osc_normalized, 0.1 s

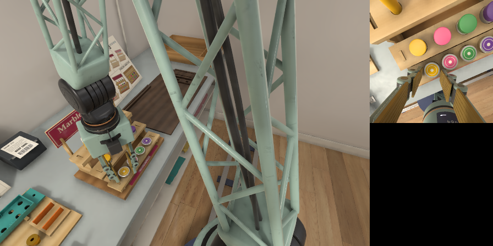R 446 118 878, 0 0 -100, -6 -100 0, 48. Base. Head -38 44. Camera 45 160 1443, 57 -44 -70, -61 -79 0

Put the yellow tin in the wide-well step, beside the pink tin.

[0.019, -0.022, 0.074, 0.000, -0.001, 0.035, 0.45, 0.000, 0.000, 0.000, 0.000, 0.000]
